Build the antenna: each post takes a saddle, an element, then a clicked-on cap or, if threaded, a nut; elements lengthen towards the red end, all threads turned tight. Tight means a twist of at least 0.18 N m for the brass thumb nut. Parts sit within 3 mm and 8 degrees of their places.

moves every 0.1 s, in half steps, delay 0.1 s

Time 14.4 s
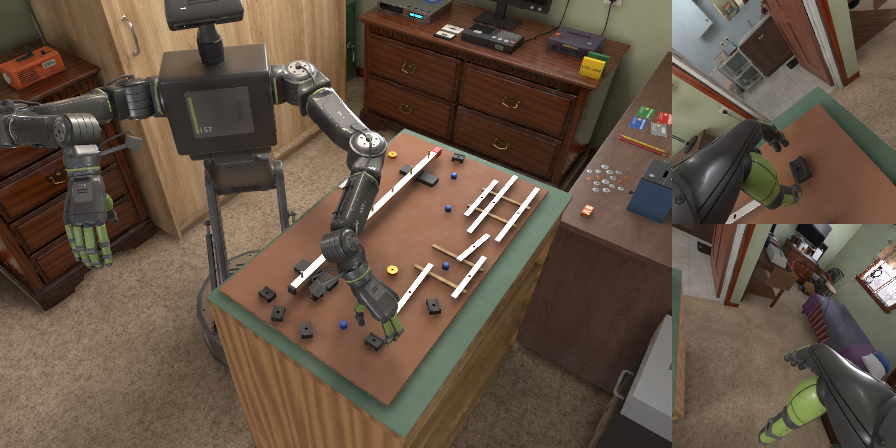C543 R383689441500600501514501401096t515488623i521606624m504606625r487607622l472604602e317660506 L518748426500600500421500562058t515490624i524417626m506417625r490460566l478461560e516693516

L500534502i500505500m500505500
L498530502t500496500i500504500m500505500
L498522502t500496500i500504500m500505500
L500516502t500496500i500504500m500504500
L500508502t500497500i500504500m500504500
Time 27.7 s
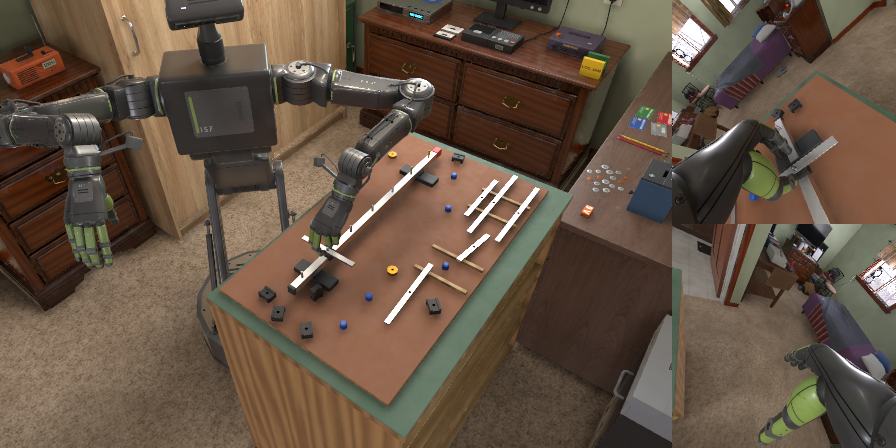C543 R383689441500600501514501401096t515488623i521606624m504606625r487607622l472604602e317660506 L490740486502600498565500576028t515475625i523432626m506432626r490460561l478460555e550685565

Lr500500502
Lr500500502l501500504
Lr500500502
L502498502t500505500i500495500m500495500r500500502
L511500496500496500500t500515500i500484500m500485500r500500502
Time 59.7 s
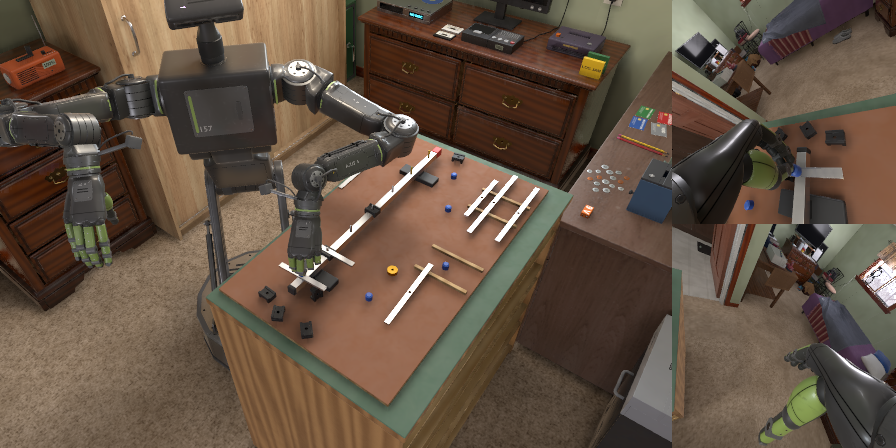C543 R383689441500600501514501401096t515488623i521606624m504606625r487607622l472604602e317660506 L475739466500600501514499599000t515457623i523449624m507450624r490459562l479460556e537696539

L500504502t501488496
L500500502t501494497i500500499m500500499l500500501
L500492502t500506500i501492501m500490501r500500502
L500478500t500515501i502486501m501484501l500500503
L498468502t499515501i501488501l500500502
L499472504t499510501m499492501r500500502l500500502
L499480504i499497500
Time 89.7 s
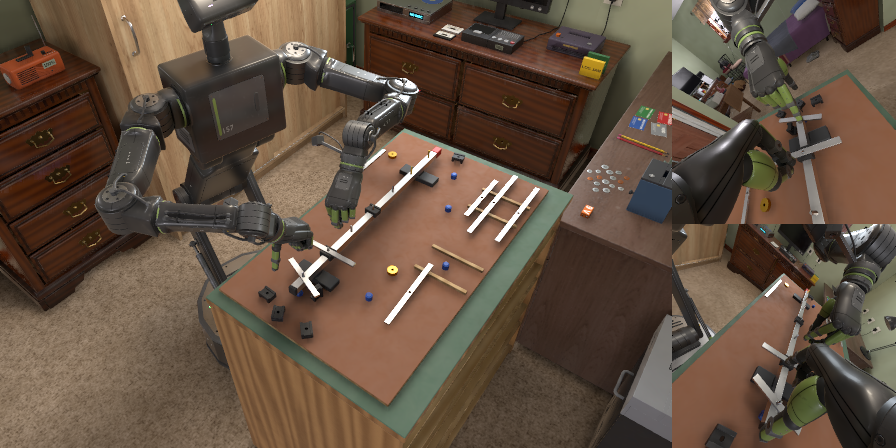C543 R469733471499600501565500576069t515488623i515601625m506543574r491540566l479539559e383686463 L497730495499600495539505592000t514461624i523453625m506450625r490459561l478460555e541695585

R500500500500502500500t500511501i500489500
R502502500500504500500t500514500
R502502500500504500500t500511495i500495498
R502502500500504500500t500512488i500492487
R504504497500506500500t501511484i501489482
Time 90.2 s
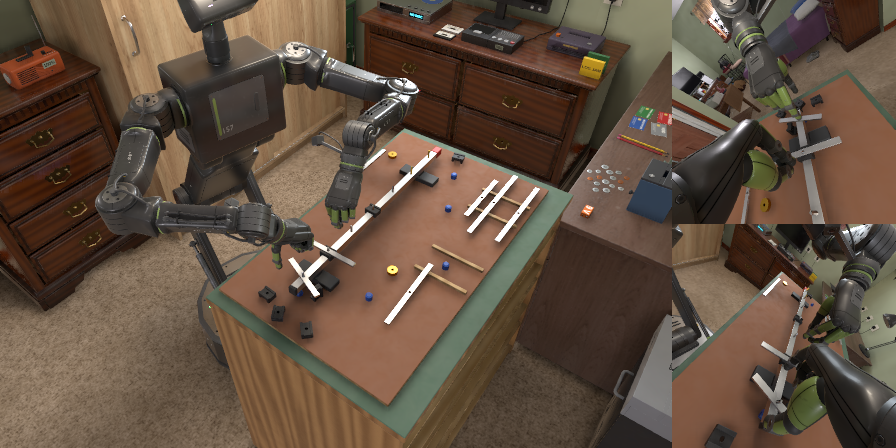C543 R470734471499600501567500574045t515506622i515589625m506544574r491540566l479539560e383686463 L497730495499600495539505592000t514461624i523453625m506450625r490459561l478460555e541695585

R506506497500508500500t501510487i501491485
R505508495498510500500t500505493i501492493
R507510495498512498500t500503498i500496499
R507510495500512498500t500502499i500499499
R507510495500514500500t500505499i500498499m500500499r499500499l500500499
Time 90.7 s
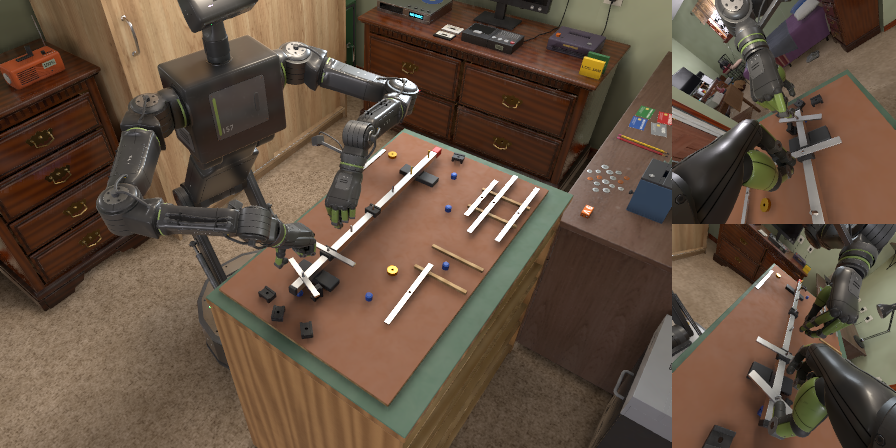C543 R471736469499600501573500569027t516518607i516574608m506544574r491540566l479539560e383687464 L497730495499600495539505592000t514461624i523453625m506450625r490459561l478460555e541695585

R507512493500514500500t500503500i500498500m501500500r499500500l500499500
R507512495500512500500t500502500i500497500
R507512495500512500500t501504499i501494498m500500497r500501498l500500498
R507510495500512500500t500499500i500499500m499500500r501500500l501500500
R505508495500510500500t501504499i501496499m500500499r500500499l501501499
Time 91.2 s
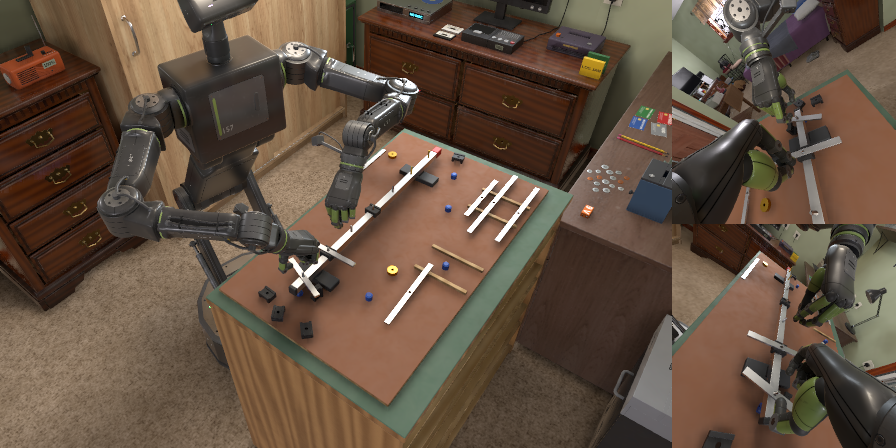C543 R474740467499600501581500559020t516522606i517570607m506544573r490540565l478539559e383689464 L497730495499600495539505592000t514461624i523453625m506450625r490459561l478460555e541695585

R506506497498508500500t500498501i499503502m500500502r500500502l500500501
R504504497498508500500r500500501l500500501
R504502499
R502502500500504498500t500499500i500501500
R502502500500504500500
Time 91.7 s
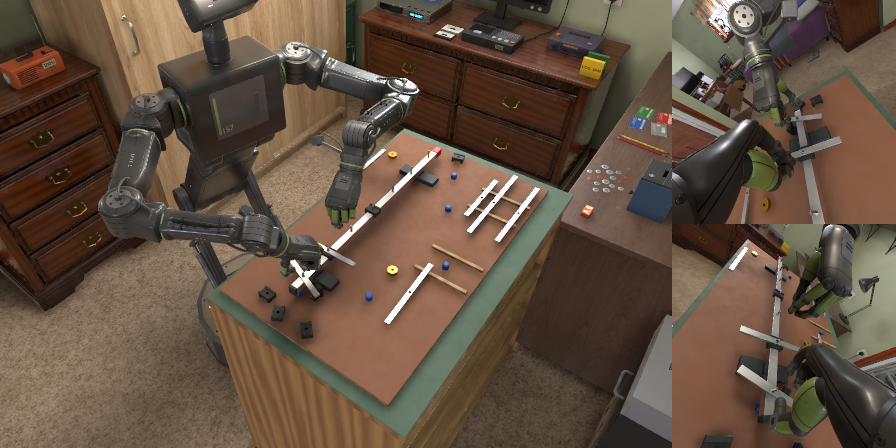C543 R475742466499600501585501552022t516521607i517572608m506544574r490540566l479539560e384689464 L497730495499600495539505592000t514461624i523453625m506450625r490459561l478460555e541695585

hold
hold
hold
R498508502t501505500i501495500
R498518502
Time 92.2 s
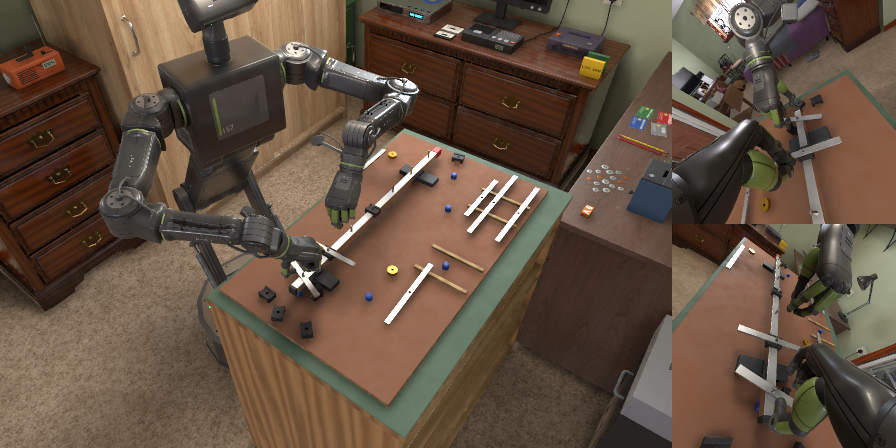C543 R476743465498600501586501551021t516522606i517572608m506544574r490540566l479539560e384689464 L497730495499600495539505592000t514461624i523453625m506450625r490459561l478460555e541695585

R498522502i501495500
R498520502500500498500t500502500i500495500
R500520502i500495500e502508502
R498520502t500502500i500495500e504506501
R498518502t501503500i501495500e506506501
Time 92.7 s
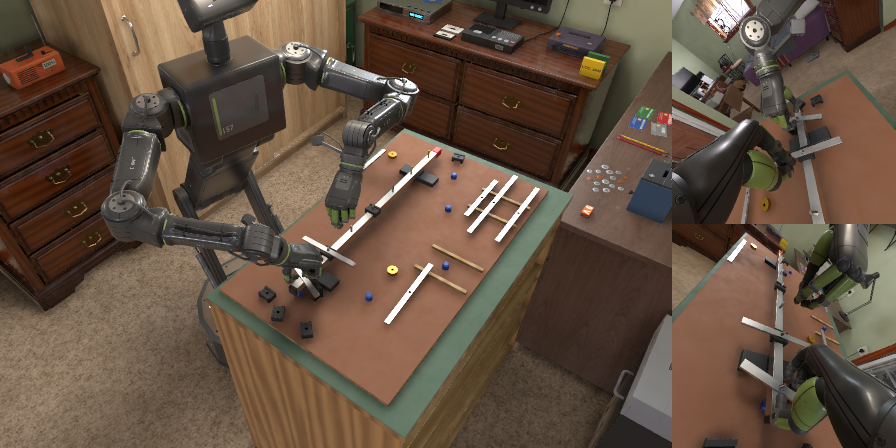C543 R475750465499600501586500551011t517527607i518563608m506543574r490540566l479539560e384692464 L497730495499600495539505592000t514461624i523453625m506450625r490459561l478460555e541695585

R500516502t501504500i501495500
R500508502t500504500i500495500
R498506500t500504500i500495500
Ri500495500
Rt500502498i500497498r500500499l500500499
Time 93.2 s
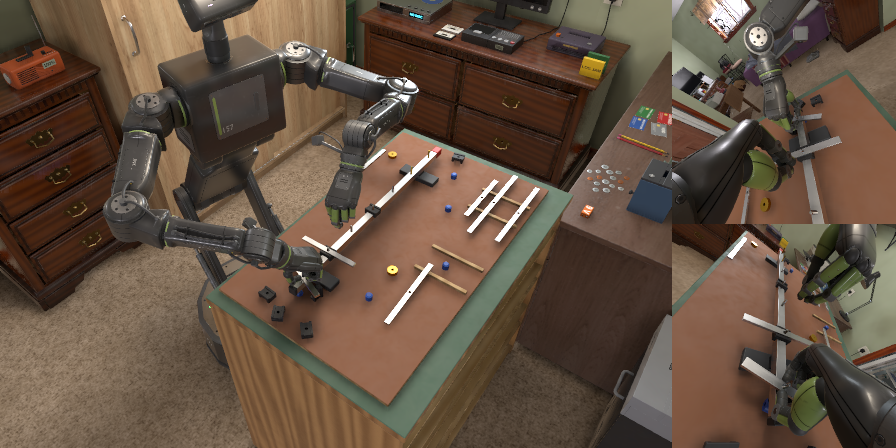C543 R476752466500600501586500551004t518532607i518557608m506543574r490540566l479539560e384693464 L497730495499600495538505592000t514460624i523453625m506450625r490459561l478460555e541695585

Rt500506496i501494496m500500497r500500497l500500498
Rt501510495i502491495l501500497 Li500499500
Rt501508496i502491496m500500497r500500497
R498504502t500506496i501492496m500500497r500500497l501501497
R499502504t500505497m500500497r500500497
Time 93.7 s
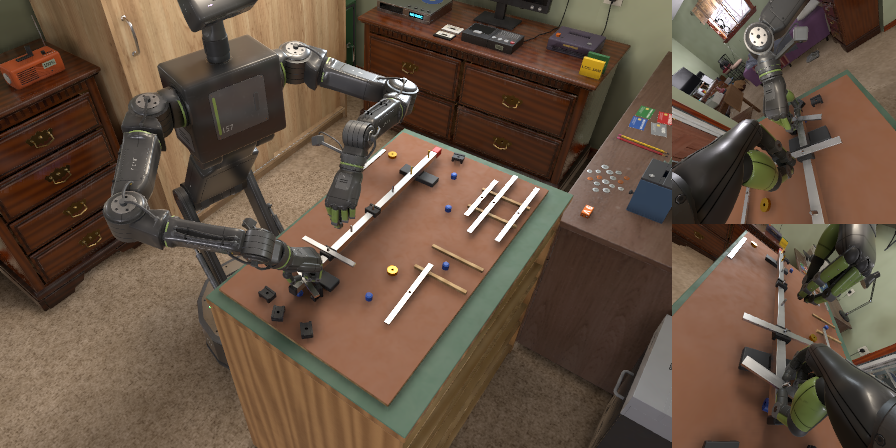C543 R476752465500600501586500551003t518533606i519558607m506544571r490540562l479539557e384693464 L497730495499600495539505592000t514461624i523453625m506450625r490459561l478460555e541695585

R501500504i501493497m500500497r500500497l500500498
R500496502t500504497m500500497r500500497l500500498
R500490502i501494497m500500497l500500498
R499482504m500500497r500501498l500501498
R499476504m500500497
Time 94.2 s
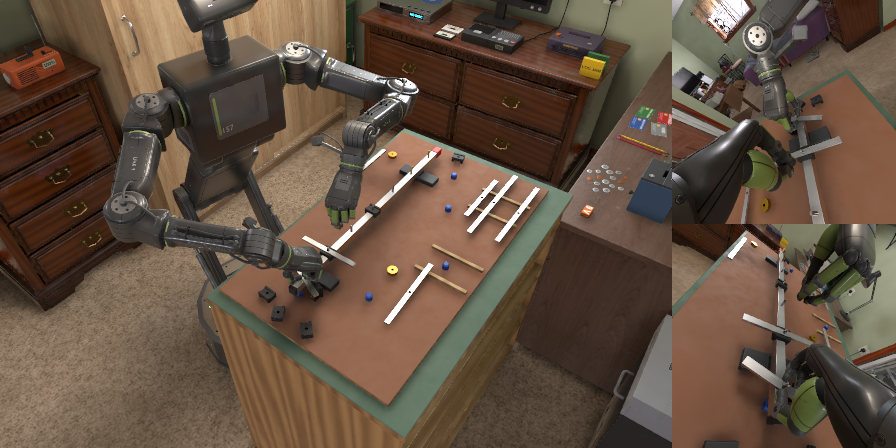C543 R476750465499600501586500551003t518533606i518558608m506544565r491540558l479540553e384692464 L497730494499600496539504592000t514461624i523453625m506450625r490459561l478460555e541695585

R500474502m500501498r499501499l500501499
R500470502r499501499l500501499
R500466502m500501499
R498460502t499503498r500501499l500501499
R496460503
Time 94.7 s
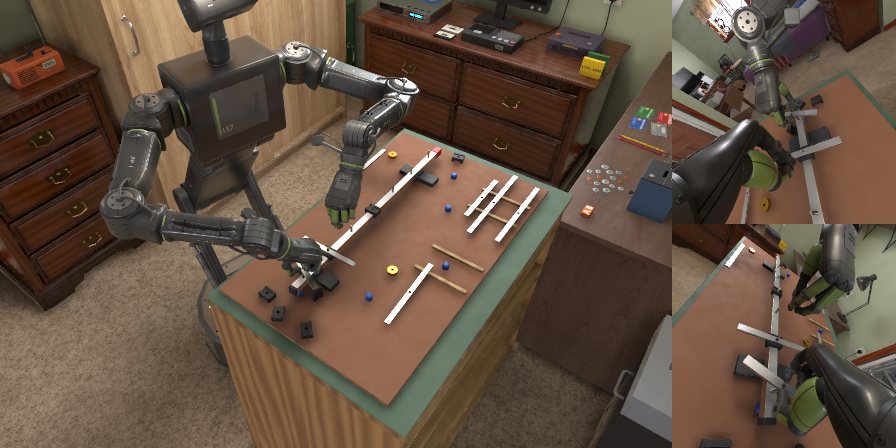C543 R476742465499600501586500551004t518533606i518558608m506545563r490542557l478542551e384689464 L497730495499600495539505592000t514461624i523453625m506450625r490459561l478460555e541695585

R498468502
R498478502
R498488502 Li501498501
hold
hold
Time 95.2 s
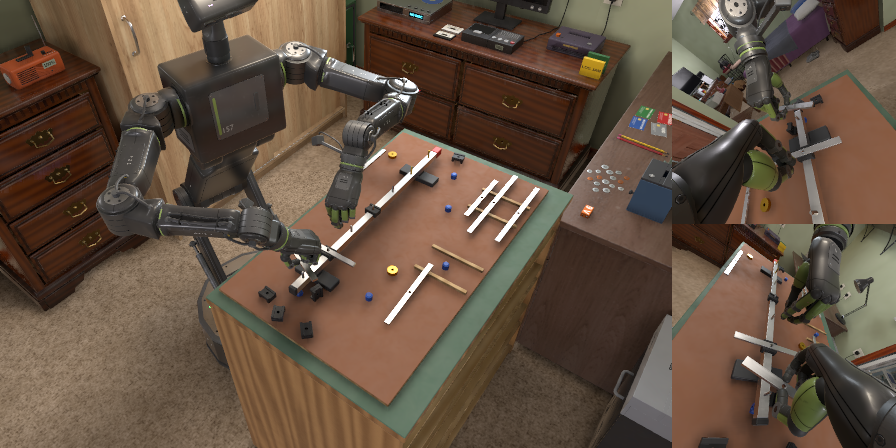C543 R476737466499600501586500551004t518533606i518558608m506545563r490542556l478542551e384687464 L497730495499600495539505592000t514460624i524451625m506450625r490459561l478460555e541695585

hold
Li499501499 B500499497
Lt500496499 B501497487
B503495472
B505492458
B505489447
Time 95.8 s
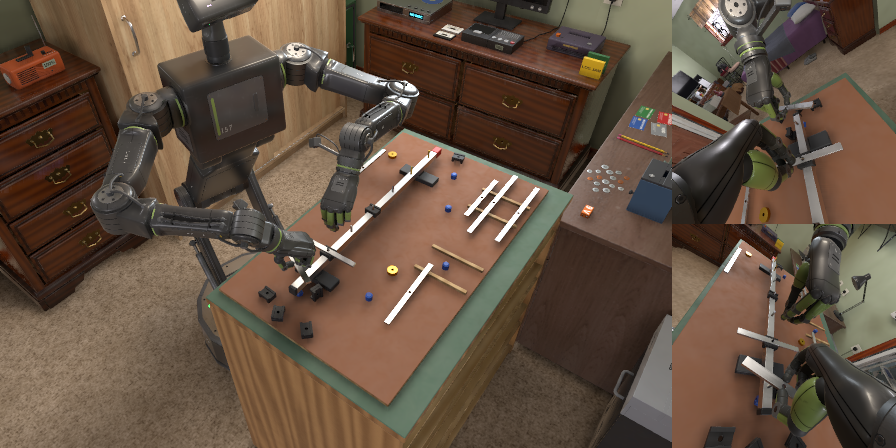C543 R468737461499600501589501546004t518533606i518558608m506545563r490542556l478542551e374687464 L491730489499600495544505590000t514459624i523450625m506450625r490459561l478460555e540695573

B506487439
B507486432
B507485428
B506485429
B506486432
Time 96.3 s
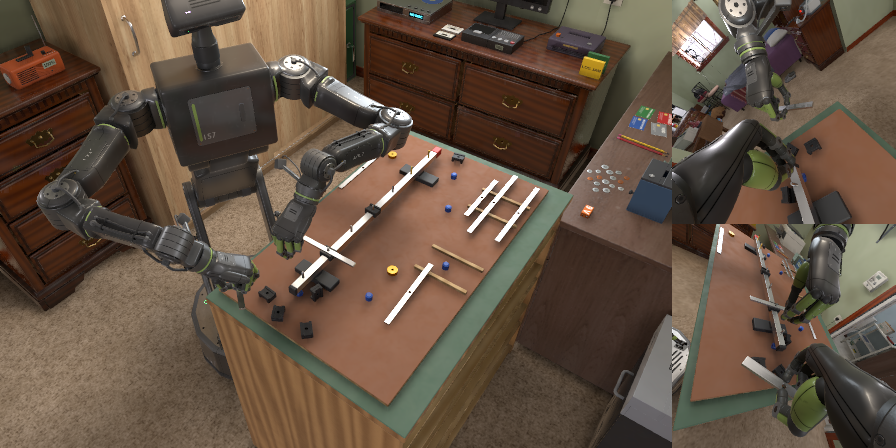C543 R432737445499600501597500522004t518533606i518558608m506545563r490542556l478542551e340687473 L461730466498600496565504576000t514459624i523450625m506450625r490459561l478460555e529695535

B506487437
B506489445
B504491457
B503494470
B502497484
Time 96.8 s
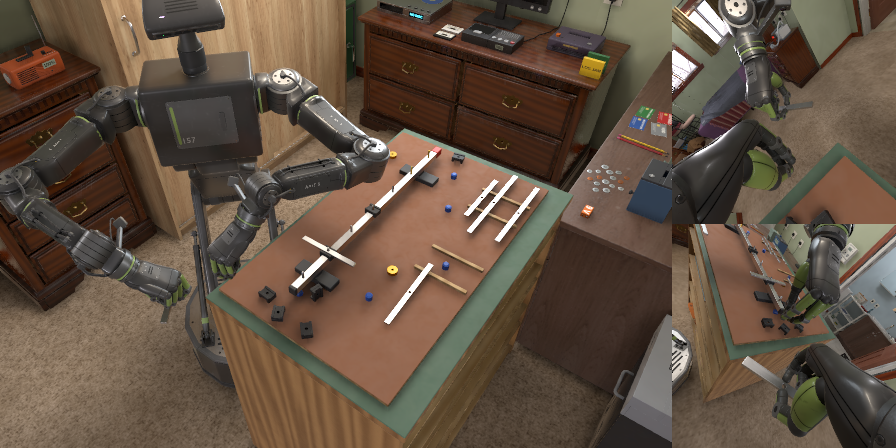C543 R399737439500600501600500502004t518533606i518558608m506545563r490542556l478542551e317687484 L432730454497600497579504561000t514459624i523450625m506450625r490459561l478460555e514695509

hold
hold
hold
hold
hold
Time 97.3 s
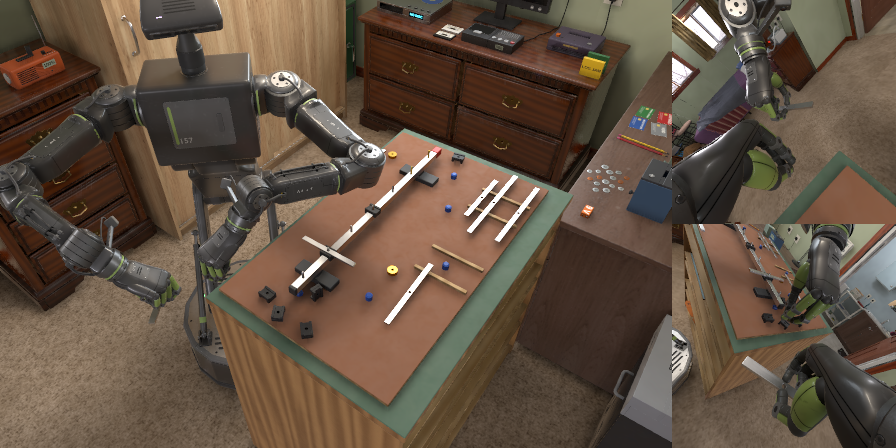C543 R397737439499600501600500500004t518533606i518558608m506545563r490542556l478542551e316687484 L430730453497600497580505560000t514459624i523450625m506450625r490459561l478460555e514695508

hold
Lt500503501i501493502m500504497
Lt499516503i500475504m499511484r500500501
Lt498535503i496458502m499512466r500500502l500500501
Lt498540500i492456497m500504458r500502503l501501502
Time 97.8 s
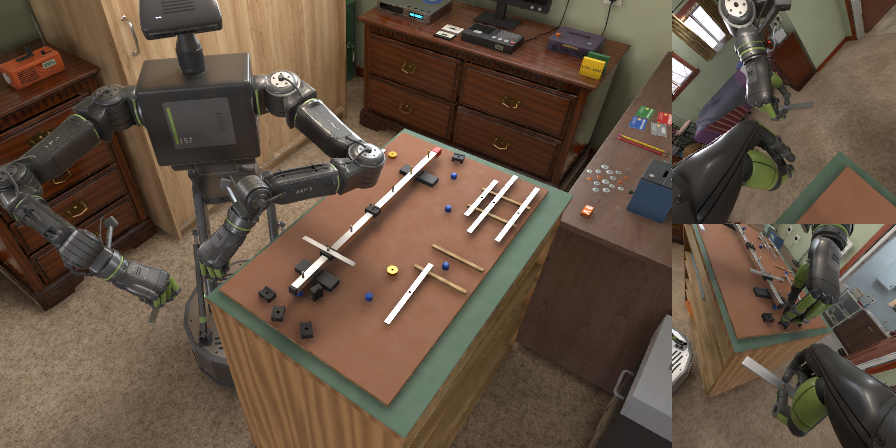C543 R397737439500600501600500500004t518533606i518558608m506545563r490542556l478542551e316687484 L430730453497600497580505560008t514469626i524434629m505458614r490459561l478460555e514695508

Lt501537496i493470495m501496469r500502503l501501504
Li495485496r500501503
Lt502511497m501497495l500500502
hold
R499496504 L502498502t501495501i500505501r500499501
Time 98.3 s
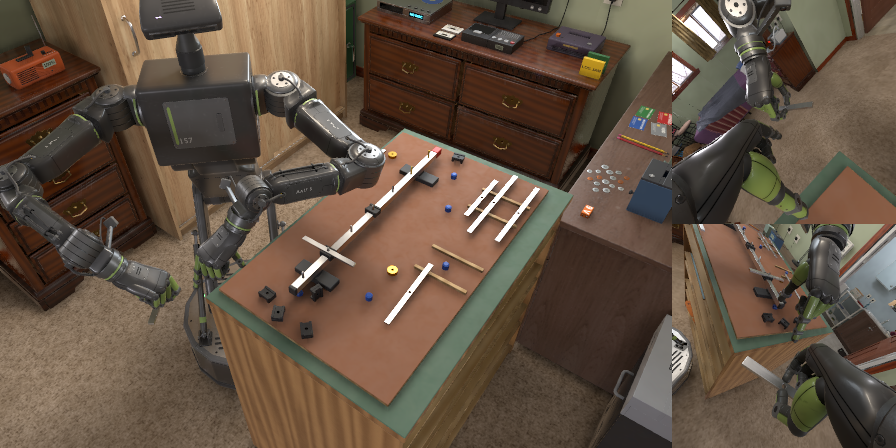C543 R396737439500600501600500500004t518533606i518558608m506545563r490542556l478542551e316687484 L430730453497600497580505560071t514512623i516395624m506457575r490461565l479461559e514695508

R489496508500506500500 L509500502502500502500t501483502i500511502
R476492513500514500500 L517500503505500503500t500484501i499514501
R453488521500524500500 L521502504507498505500t500488500i500513500
R432484531500534500500 L525502504509498506500t500490500i500511500
R415482538500544500500 L535504504512500508500t500487500i500511500
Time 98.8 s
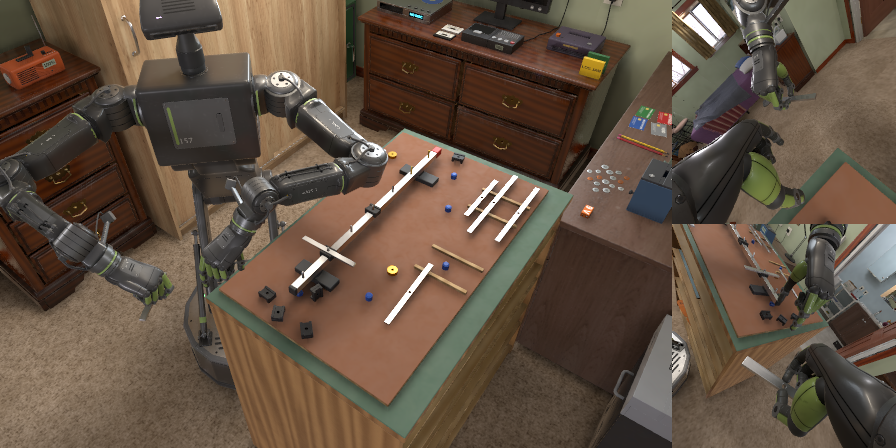C543 R391736441499600501599501490004t518533606i518558608m506545563r490542556l478542551e309686489 L433730454495600500580504560047t515495625i515410625m506456574r490460566l479461559e516696510

R406480542500550500500 L547508504516500511500t500488500i500512500
R400478543500552500500 L558512504519498513500t500496500i500504500
R400478543500554500500e430480594 L562512505519498513500t501483497i502517497m500500497r500500498l500500498
R402480542502554500500e440482596 L566512504521498514500t500498500i500503500m499500500r499500500l500500501
R404480542502552500500 L570514503523498516500t500495499i500507499m499500500l500500501
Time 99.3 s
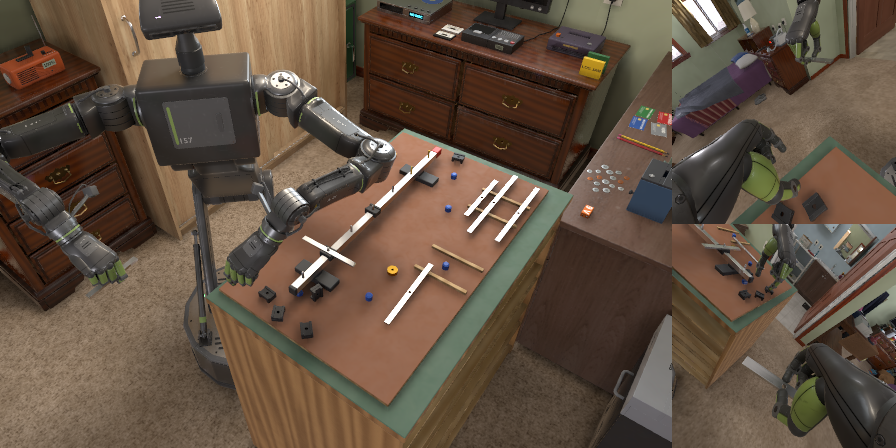C543 R362731453500600501581500441004t518533606i518558608m506545563r490542556l478542551e283681518 L447733455483597517578503562018t516476624i516430624m506456573r490460565l479461558e523699519

R413482538502546502500 L572516505525500516500t500506501i499495501m500500501r500500501
R425484532502540502500 L572518505523500516500
R447488524500528502500 L572522505523498516500
R468492516500518502500 L570524505523498516500t500501500
R487494506 L564522505521500514500e498504498
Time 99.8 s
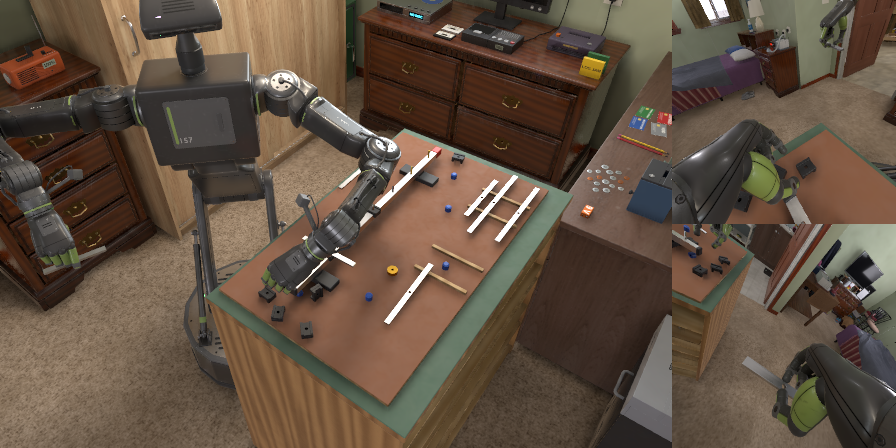C543 R343727461500600501555501417004t518533606i518558608m506545563r490542556l478542551e277680535 L464738457469588535577502564024t516480624i515427625m506456574r490460566l479461560e525702523

L558522504519500513500
L553520502516500511500
R500498502500500500500 L548520505516500511500
L538516505514500508500
L527512503509500506500
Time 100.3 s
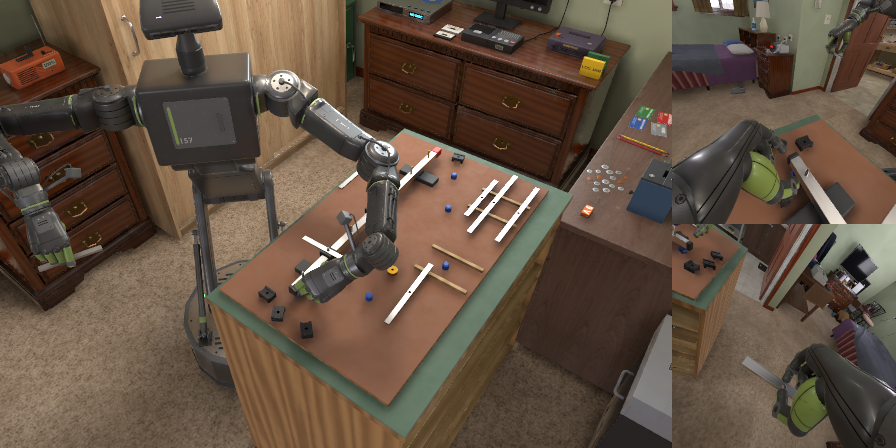C543 R341727462500600502552502415004t518533606i518558608m506545563r490542556l478542551e276680537 L481744458457575551577500564024t515480624i515426625m506456574r490460566l479461560e522705521

L519508503507500505500
L515506503505500503500
L509502504
L505500503
hold
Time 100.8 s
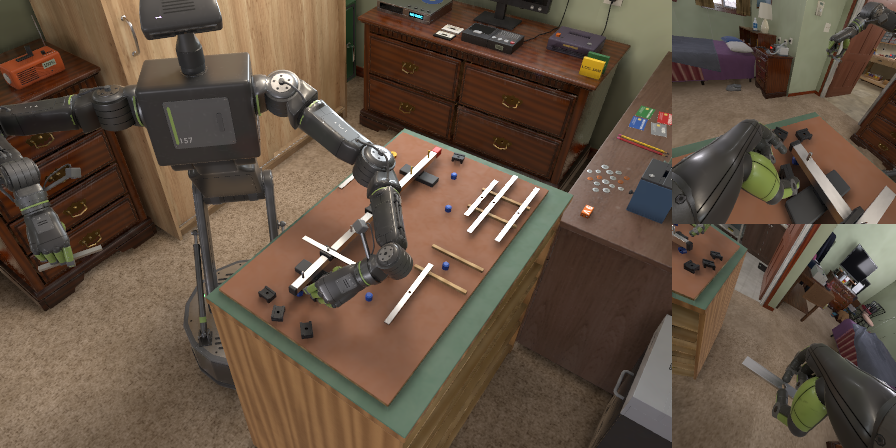C543 R341727462500600502552502415004t518533606i518558608m506545563r490542556l478542551e276680537 L485746459455571554577500564024t516480624i515426625m506456574r490460566l479461560e521706520

hold
L498502502
L500510502
L500518502
L500524502
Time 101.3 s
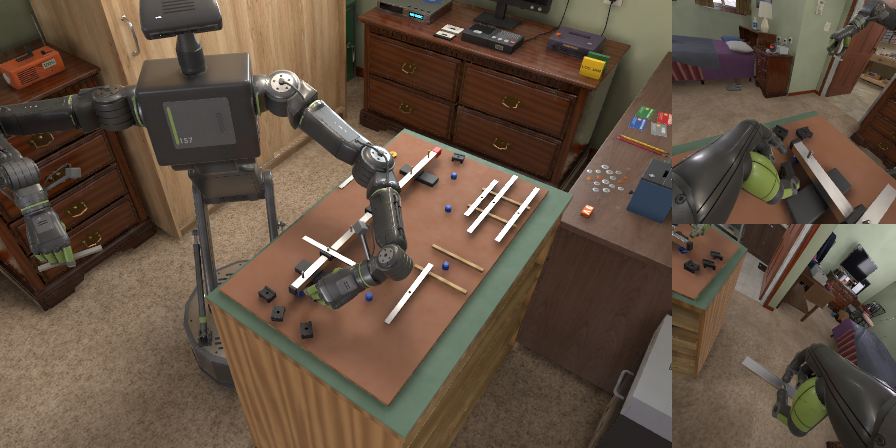C543 R341727462500600502552502415004t518533606i518558608m506545563r490542556l478542551e276680537 L485748458455571554577500564024t515480624i515426625m506456574r490460566l479461560e521706519

L500524502
L500522502
L500520502
L501518504
L500512502
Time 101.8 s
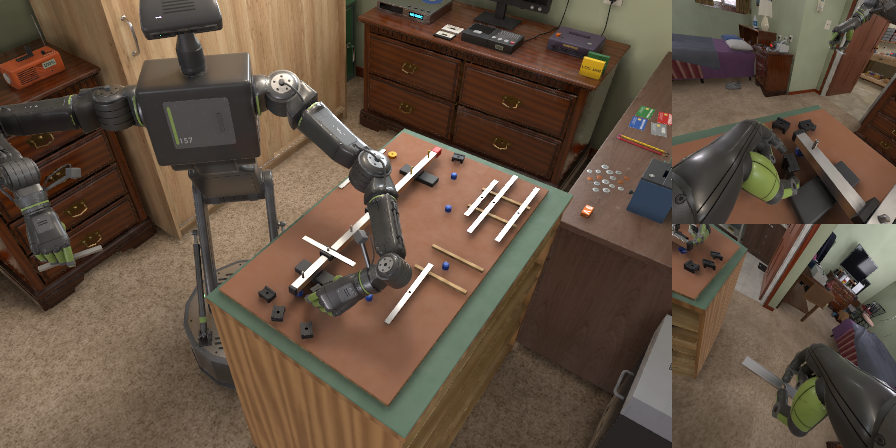C543 R341727462500600502552502415004t518533606i518558608m506545563r490542556l478542551e276680537 L485754458455571554577500564024t515480624i515426625m506456574r490460566l479461560e519709518

L500506502
Lt499501500
hold
Lt498502500
hold
Lt499497500i500504500
Lt499496500
Li499505500
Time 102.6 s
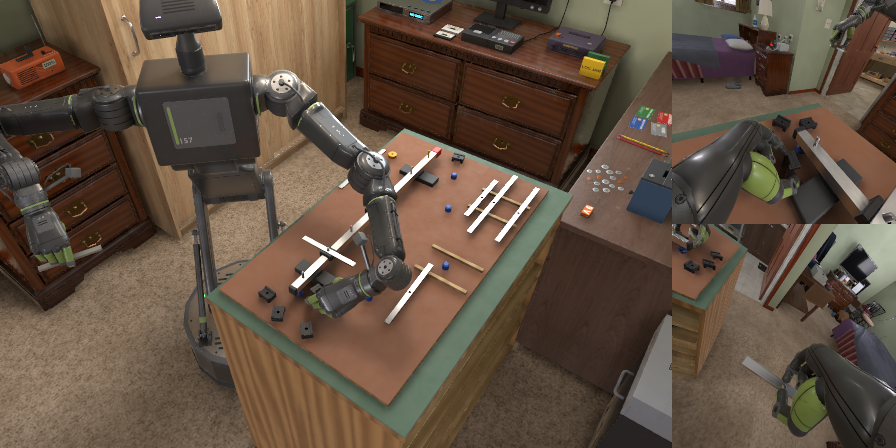C543 R341727462500600502552502415004t518533606i518558608m506545563r490542556l478542551e276680537 L485756458455571554577500564021t515478624i515428625m506456574r490460566l479461560e518709518

Lt500497500i500505500
Lt500497500i500505500
Lt500497500i500505500
Lt500501500i500501500
Lt500497499i500505498r500500499l500500499
